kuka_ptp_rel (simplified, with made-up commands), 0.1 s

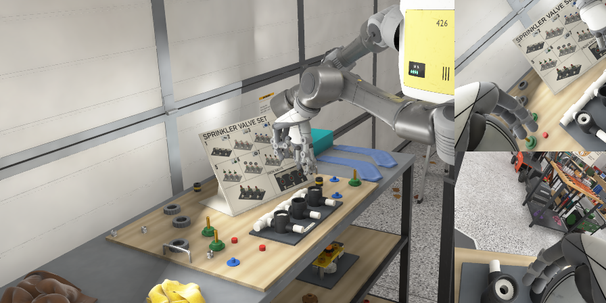R joints -20 66 -10 130 86 -61 -60, 314 -363 142, 0 0 -100, 9 100 0, 45, tips 14 21 134, 26 82 135, 7 82 135, -11 43 71. L joints 58 36 -62 120 60 -65 16, 531 -51 310, 0 0 -100, -28 96 0, 54, tips 13 -16 134, 26 -85 136, 7 -86 135, -11 -43 71. Torso joints 903. Base. Camera 1172 1059 741, -36 -88 -30, -91 40 -7

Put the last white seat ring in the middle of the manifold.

R: PTP_REL {A1 -1.44, A2 1.16, A3 2.69, A4 -0.92, A5 2.35, A6 0.47, A7 -0.37}
R: GRIP(40.2)
L: GRIP(53.4)
